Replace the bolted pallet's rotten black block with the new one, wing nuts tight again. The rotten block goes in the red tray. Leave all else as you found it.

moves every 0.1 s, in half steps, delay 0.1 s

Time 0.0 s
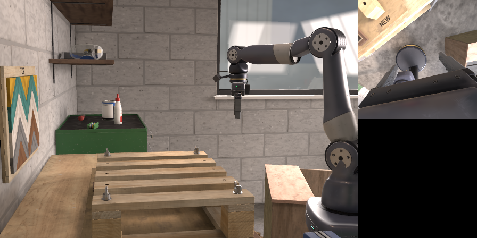C507 R555543636500600500510500599110e619477581

hold
B503503503
B511510511
R499500498 B521520523
B530529533
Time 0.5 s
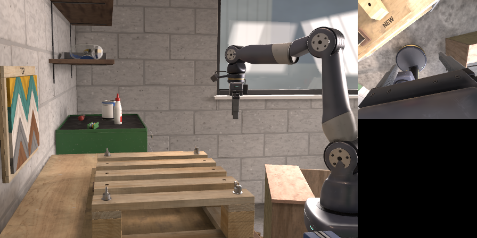C507 R551543632499600500508500600110e617477579

B537536540
B541540544
B543542547
B541541546
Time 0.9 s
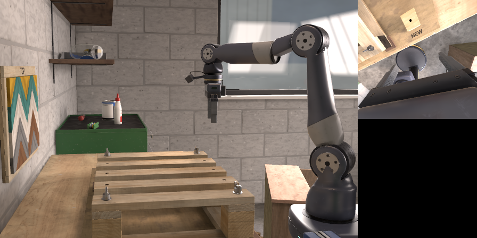C507 R526543605500600500496500600110e599477562

B538537542
B531530534
B522521524
B512512513
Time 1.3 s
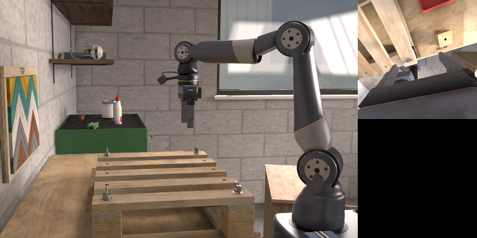C507 R504543574500600501484499599110e581477538

hold
hold
hold
hold
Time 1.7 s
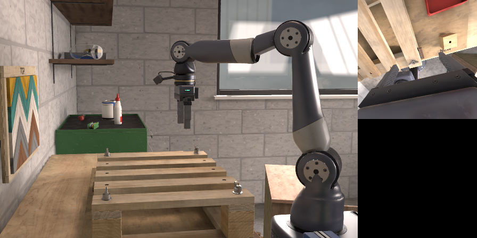C507 R504543573500600500483500599110e580477537

hold
hold
Re500494500
Re498486501
R500502500e498478501
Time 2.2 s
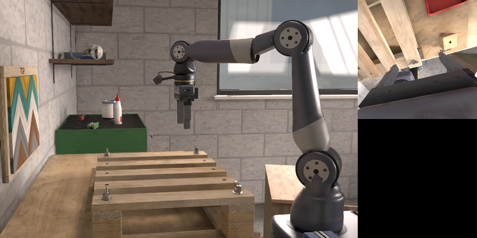C507 R503543573500600500483500599110e580476537

Re496472501
Re496468501
Re494464502
Re493462504
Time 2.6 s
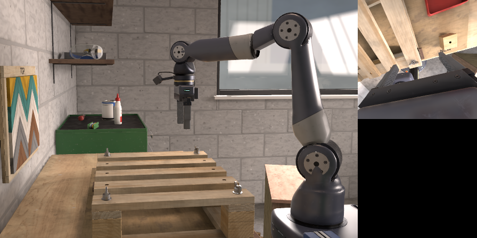C507 R503543573500600500483500599110e579471537

R503500501e493460504
Re493462504
Re493464504
Re492468502
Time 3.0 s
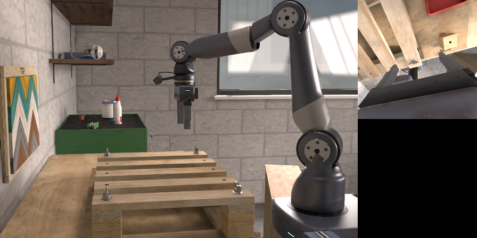C507 R504544573500600500483500599110e577462538

R502498499e492472502
Re494478502
R500498500
Re496492501
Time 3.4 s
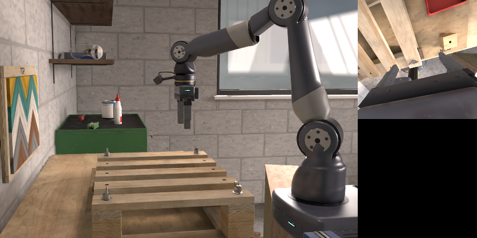C507 R504543573500600500483500599110e576456539

hold
hold
hold
hold
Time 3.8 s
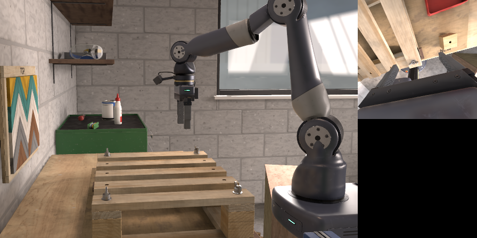C507 R503543573500600500483500599110e575455539

E506506
E525526
E548550
E561563
E553554
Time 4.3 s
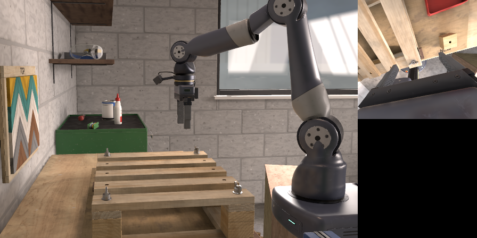C507 R503543573500600500483500599110e575455539

hold
hold
hold
hold
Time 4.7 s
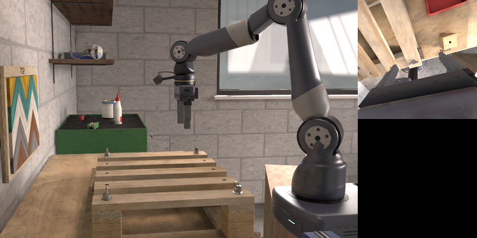C507 R503543573500600500483500599110e575455539

hold
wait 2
R531508485500500500460
R557522472502500502460
R555540474502500502460
